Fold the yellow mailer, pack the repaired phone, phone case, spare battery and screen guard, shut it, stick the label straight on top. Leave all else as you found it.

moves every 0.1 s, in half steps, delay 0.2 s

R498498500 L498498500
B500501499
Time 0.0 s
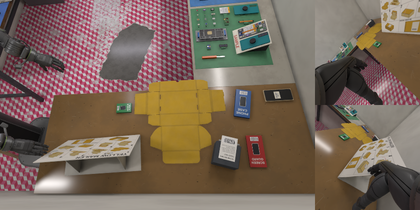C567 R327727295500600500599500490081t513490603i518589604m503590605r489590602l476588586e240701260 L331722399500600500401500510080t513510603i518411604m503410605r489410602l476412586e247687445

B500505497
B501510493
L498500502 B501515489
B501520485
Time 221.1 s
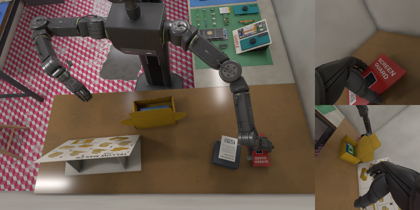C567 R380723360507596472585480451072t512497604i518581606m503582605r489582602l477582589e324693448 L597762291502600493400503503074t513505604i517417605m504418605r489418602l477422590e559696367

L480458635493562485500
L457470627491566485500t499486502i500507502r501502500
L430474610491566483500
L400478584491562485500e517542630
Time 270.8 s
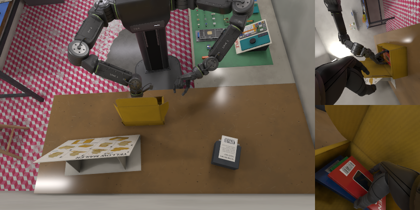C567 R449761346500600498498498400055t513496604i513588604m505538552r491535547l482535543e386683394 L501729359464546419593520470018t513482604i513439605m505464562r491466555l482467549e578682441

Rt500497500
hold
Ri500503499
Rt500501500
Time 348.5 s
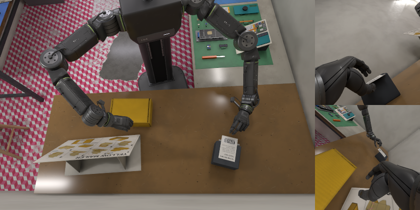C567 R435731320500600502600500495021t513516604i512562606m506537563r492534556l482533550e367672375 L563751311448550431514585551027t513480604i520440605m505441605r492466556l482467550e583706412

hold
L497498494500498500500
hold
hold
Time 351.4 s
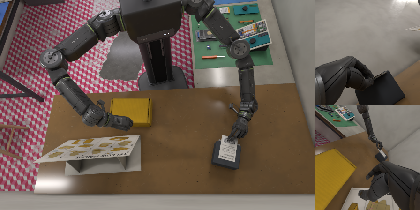C567 R435731320500600502600500495021t513516604i512562606m506537563r492534556l482533550e367672375 L561752304449550430514585550000t513467604i520458605m506455605r492466551l483467546e574710404

L498492504
L499480506m498508496r500499498l500499499
L499466506
L501456508
L503432516t502487495i497508497r500499499l500499499e546450528
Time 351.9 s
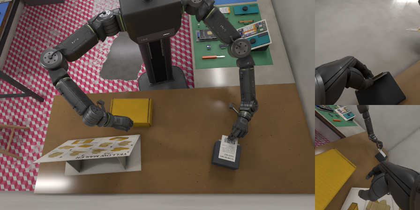C567 R435732320500600502600500495021t513516604i512562606m506537563r492534556l482533550e367672375 L561751304449550430514585551000t512467604i520458605m506457604r492466549l482466544e575709405

L505394531t502490496i498507497m500505498e566428548
L482376541500496502500t502491497i498506497m500504498e574424569
L440384549502490504500t502490496i498507497r499499499e566450578
L391412549501484506500t502488495i498507497m499506497e542492572
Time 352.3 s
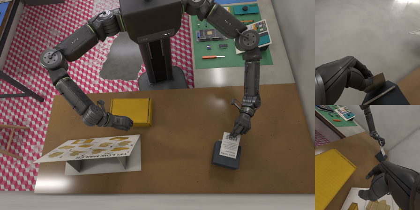C567 R435731320500600502600500495021t513516604i512562606m506537563r492534556l482533550e367672375 L562739306449550430514585551000t513466603i520459605m505457604r492465548l482465543e583702410

L357444548501482506500t502487495i498508497e516534552
L340466544501482508500e492562525
L332478544501482508500e476560496
L330482541501480508500e465546467
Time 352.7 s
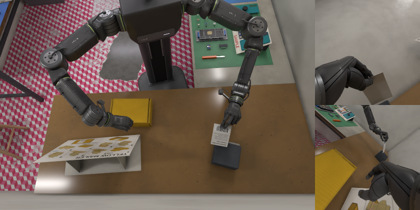C567 R435731320500600502600500495021t513516604i512562606m506537563r492534556l482533550e367672375 L545725313455549426506585553000t513466603i520459605m505457604r491464547l482465543e591697422

L332486542503478506500e453534442
L334490540505476506500e438536424
L334490540506476505500
L334492538504478504500
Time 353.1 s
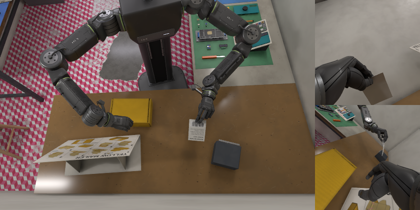C567 R435731320500600502600500495021t513516604i512562606m506537563r492534556l482533550e367671375 L517722319461547421495585553000t513466603i520459605m505457604r491464547l482465543e587706419

L334496536502480504500
L335508528502484504500
L336524518e345590456
L365528508500494502500e363586486
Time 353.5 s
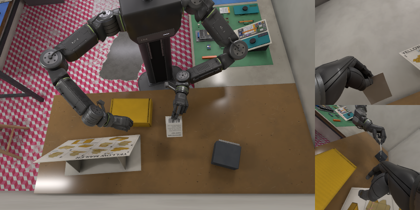C567 R435732320500600502600500495021t513516604i512562606m506537563r492534556l482533550e367672375 L490721324470548417486583553000t513466603i520459605m505457604r491464547l482465543e572714405

L417522505e409562504
hold
hold
Lt503487495i497509496
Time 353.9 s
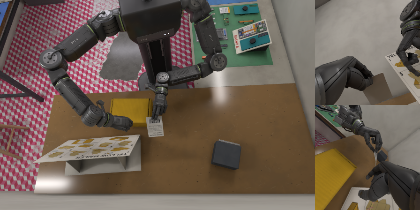C567 R434732320500600502600500495021t513516604i512562606m506537563r492534556l482533550e367672375 L469725325473548417483583553000t513466603i520459605m505457604r491464547l482465543e550727400

hold
hold
hold
hold
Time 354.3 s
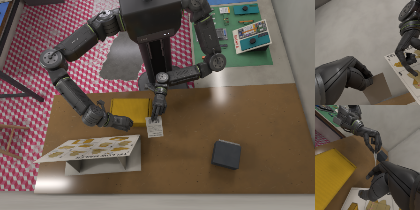C567 R435732320500600502600500495021t513516604i512562606m506537563r492534556l482533550e367671375 L469725325472548416483583553000t513466603i519459605m505457604r491464547l482465543e549728400

L504498502
hold
hold
hold
hold
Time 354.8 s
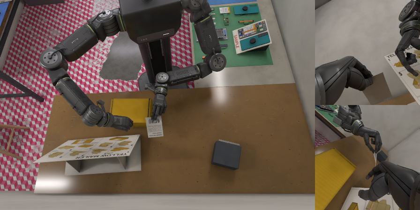C567 R435732320500600502600500495021t513516604i512562606m506537563r492534556l482533550e367671375 L469725325472548416483583553000t513466603i519459605m505457604r491464547l482465543e549728400

B493495497
B481487491
L497496508500500500500 B467479485
B457473481
B452469479
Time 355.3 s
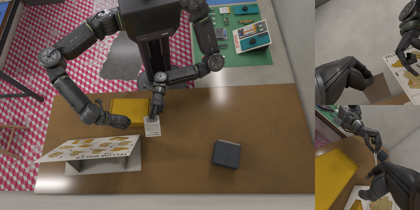C567 R430732324499600502600501493021t513516604i512562606m506537563r492534556l482533550e364671379 L464726328471548417483583554000t513466603i519459605m505457604r491464547l482465543e546728402

B451469478
B455472480
B464477484
B477484489
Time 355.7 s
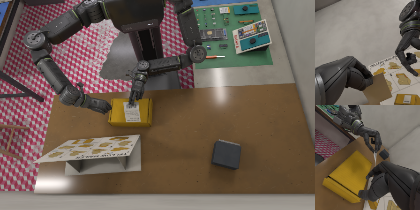C567 R403731345500600501599500487021t513516604i512562606m506537563r492534556l482533550e343671402 L438725348466548419487583554000t513466603i519459605m505457604r491464547l482465543e527728414

B490493495
hold
hold
hold
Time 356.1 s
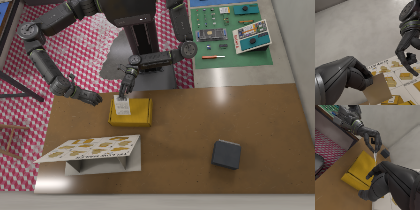C567 R393731354500600501599500485021t513516604i512562606m506537563r492534556l482533550e333671415 L428725355464548420489583554000t513466603i519459605m505457604r491464547l482465543e516728421

hold
hold
hold
hold
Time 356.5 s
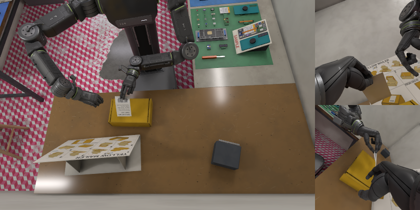C567 R394732353500600502599500485021t513516604i512562606m506537563r492534556l482533550e333672415 L429725355464548420488583555000t513466603i519459605m505457604r491464547l482465543e516728421

hold
R521504484 L501510494500502500500
R539508469 L499520486500502498500
R556512455 L498528480500504496500t502488496m500505498
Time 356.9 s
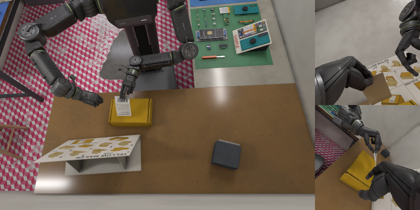C567 R394732353500600502599500485021t513516604i512562606m506537563r492534556l482533550e333671415 L429725354464548420488583555000t513466603i519459605m505457604r491464547l482465543e516728421

R565514449 L500534478
R565516447 L501536484
R565516449 L501538492500502498500
R566516454e569508450 L501538508
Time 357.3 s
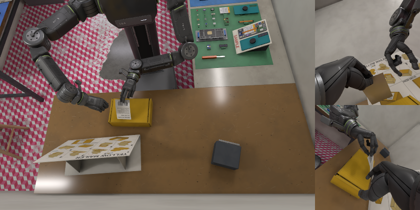C567 R403734345500600502599500485021t513516604i512562606m506537563r492534556l482533550e340672408 L429730351463549421491583555000t512466604i519459605m506457605r491464547l482465543e516728421

R568518460 L502538522498500500500
R573524470 L503538530
R574528482 L503540532
R577532495 L503542530498500500500
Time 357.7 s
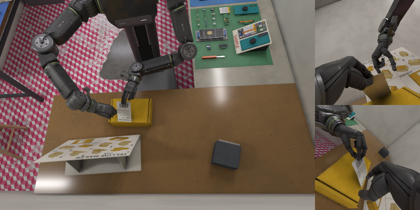C567 R413737337500600502599500485021t513516604i512562606m506537563r492534556l482533550e351674399 L429737352463548421492583555000t512466604i519459605m506457605r491464547l482465543e515730423

R572536502 L504544526
R551542508 L504546522
R529546511500502500500 L502544518498500500500e497510510
R509550511 L501532512
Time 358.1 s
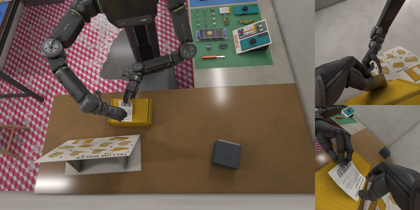C567 R426744336500600502599500485021t513516604i512562606m506537563r492534556l482533550e361678394 L429745357463548420491584554000t512466604i519459605m506457605r491464547l482465543e515734427

R503548508e512522495 Lt502491497i499507497m499504498
R499536508 Lt501497499i500502499m500502499
Lt500501500i500499500m500499500
Rt499500500i500501500 Lt500501500i499498500
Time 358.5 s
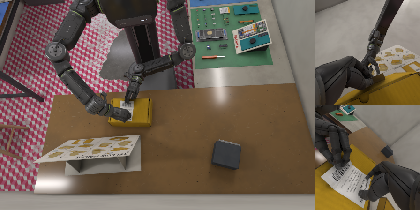C567 R428751337500600502599500484021t513516604i512562606m506537563r492534556l482533550e362681393 L429749358463547420491584553000t512467604i520459605m506457605r491464547l482465543e515735428

R500510504 Lt500501500i499498500m500498500
Ri501501500 Lt501502500i500497500m500497500
Lt501506500i500493500m500493500r500501501l500500501
Lt501507500i501492500r500502503l500501503
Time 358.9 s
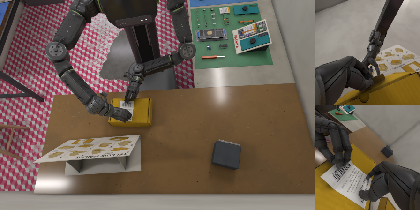C567 R428751337500600502599500484021t512516604i512562605m506537563r492534556l482533550e362681393 L429749358463547420491584553000t512469604i519457605m506455605r491464547l482465543e514735428

Lt501507500r500501505l500501502
Lt502506500l501501504
L500500504r500500502
Lt502506501r500500502l501501503
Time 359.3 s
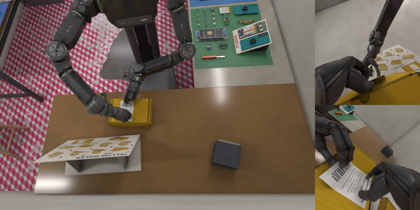C567 R428751337500600502599500484021t513516604i513562605m506537563r492534556l482533550e363681393 L429749358463547420491584553012t512473604i520449605m506449605r491466551l482466546e515735427

L499500506l500501502
Ri501502501 L501500516r500500502
L502500526t502506501r500500502l500500501
L503500538t502506501
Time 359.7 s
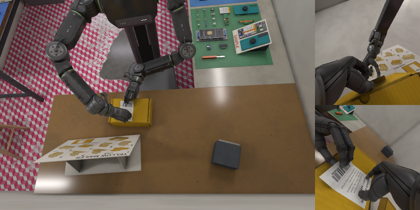C567 R428751337500600502599500484021t513516604i513562605m506537563r492534556l482533550e363681393 L429749358464547420491584553013t512474604i520449605m506449605r491466554l482468549e515735428

R497510506 L506496545t502511501i500496500m499495500
R500510520 L526478552t502518500i500490500m499490500
R501508538i499503500 L552458553t500520499i500489500m500490500
R503508556i499503500 L587448540t499518499m500493500e592472522
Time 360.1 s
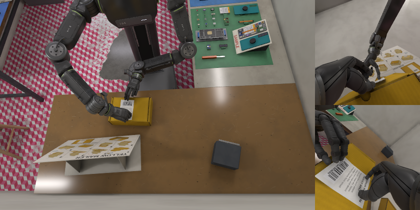C567 R428751338501600502599500484020t513516604i514562605m506537563r492534556l482533550e362682393 L430748364463547420492584553018t515477604i520447605m505446605r491466555l482467550e516736429

R504508567 L611444522t498502500e610456524
R504508571t504499501 L626444507t498492501e618442526
R504508569 L631446499t499490501e618434532
R504508569t505499501i501499501 L631446497t500493500
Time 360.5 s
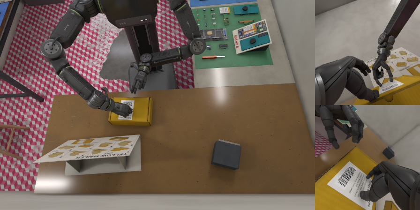C567 R428751345500600501599500484022t509517604i512565605m506537563r492534556l482533550e358679395 L443740370463547420492584554043t513493604i520437605m505437605r491466555l482467550e529733433

R502506564t506499501i501498501 L631448497
R502500548t507499500 L631448495
R499492530t506499500i502497500 L623452497
Ri502496499 L587464497
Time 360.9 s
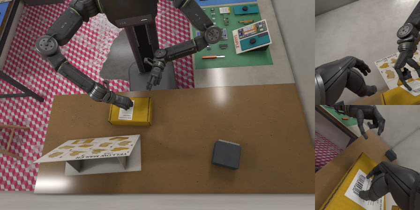C567 R429751355500600501599500484023t512516605i511565606m506537563r492534556l482533550e354675397 L465732369463547420492584554035t513485604i520437605m505437605r491466555l482467550e548722440

R499492506t499500500 L546480500
Rt497501500i500499500 L516492501
Ri499501500
Rt498500500
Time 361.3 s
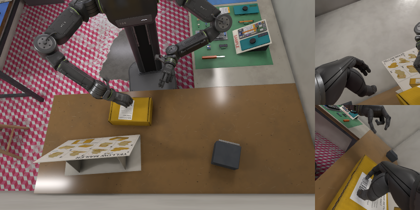C567 R429750358500600502599500484021t515515605i513561605m506537563r492534556l482533550e352674398 L478726369463547420492584553034t513484604i520437605m505437605r491466555l482467550e559712448

Rt499500500
hold
hold
L498500502
hold
L498500502
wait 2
R486454505
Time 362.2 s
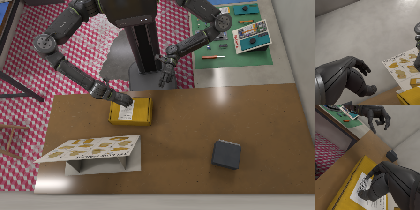C567 R429750358500600502599500484021t513516605i512562605m506537563r492534556l482533550e352674398 L478726369463547420491584553034t513484604i520437605m505437605r491466555l482467550e560711448

R467412509e463456529
R432396520e435450553
R401412534e418466571
R376436543e406486588
R363452546
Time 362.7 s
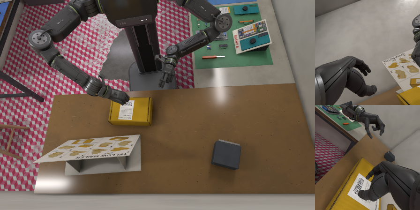C567 R424739358500600502599500484021t513516605i512562605m506537563r492534556l482533550e347668402 L478726369463547420491584553034t513484604i520437605m505437605r491466555l482467550e560711448

R361462548
R359464550
R359464550
R367466549
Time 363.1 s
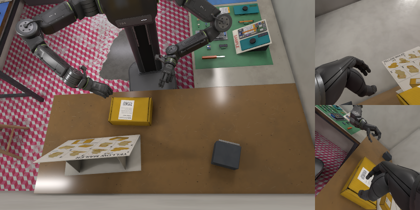C567 R403730365500600501599500484021t513516605i512562605m506537563r492534556l482533550e331667418 L478726369463547420492584553034t513484604i520437605m505437605r491466555l482467550e560712448

R405476536
R448488522
hold
hold
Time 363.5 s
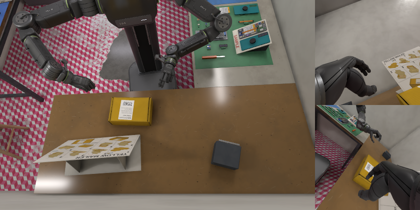C567 R382725372501600502599500484021t513516605i512562605m506537563r492534556l482533550e320672435 L478726369463547420492584553034t513484604i520437605m505437605r491466555l482467550e560712448

hold
hold
R500498504
hold
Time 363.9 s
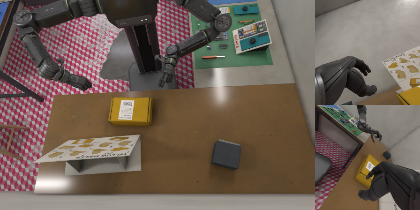C567 R380724373500600502599500484021t513516605i512562605m506537563r492534556l482533550e320673437 L478726369463547420491584553034t513484604i520437605m505437605r491466555l482467550e559712448

R502498504
hold
hold
hold
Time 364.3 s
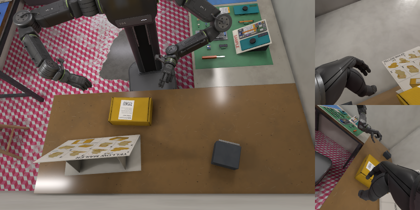C567 R380724373500600502599500484021t513516605i512562605m506537563r492534556l482533550e320673437 L478726369463547420492584553034t513484604i520437605m505437605r491466555l482467550e559712448

hold
hold
hold
hold
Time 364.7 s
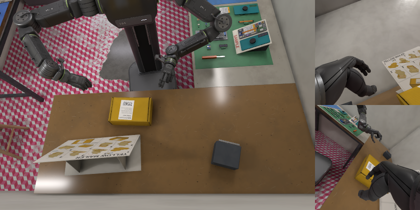C567 R380724373500600502599500484021t513516605i512562605m506537563r492534556l482533550e320673437 L478726369463547420492584553034t513484604i520437605m505437605r491466555l482467550e559712448

done
